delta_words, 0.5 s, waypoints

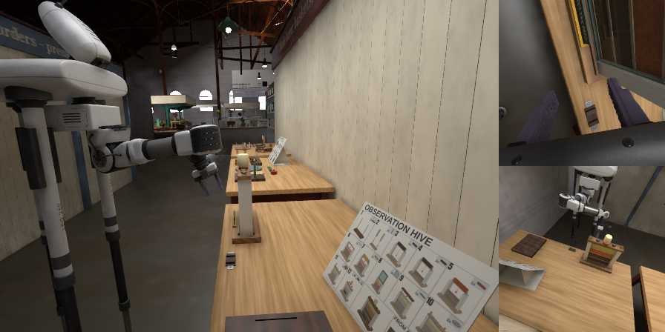R -174 333 1146, 37 93 2, 93 -37 5, 60. Base. Camera 560, -1 19 98, 100 3 0

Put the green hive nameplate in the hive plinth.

done
